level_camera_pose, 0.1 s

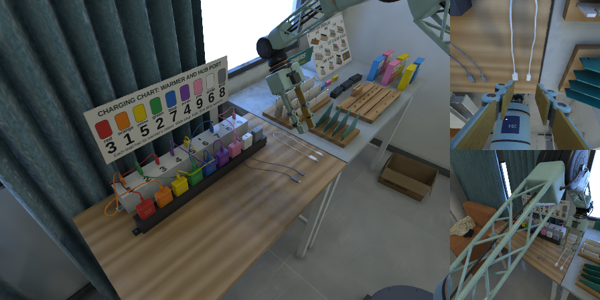R 312 629 853, 42 78 -46, 78 -6 62, 46. Camera 744, -1 66 75, 100 2 0
R578657463542578454578494562046

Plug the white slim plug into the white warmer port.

R580665463546573450575499567046
